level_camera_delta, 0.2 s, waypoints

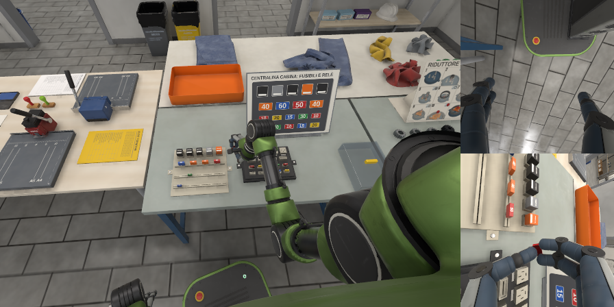R 14 745 527, -44 70 56, -16 -67 72, 0, tips 0 -9 130, 12 11 132, -12 6 130. L -272 935 -69, -4 100 3, 24 4 -97, 126, tips 0 75 145, 12 -74 147, -12 -74 147. Base. Head -21 56. Camera 1655, 0 83 56, 100 0 0

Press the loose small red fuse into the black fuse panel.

R481508494481553506499t500504498i500494497m500500500 L500500500500500500500 E500500
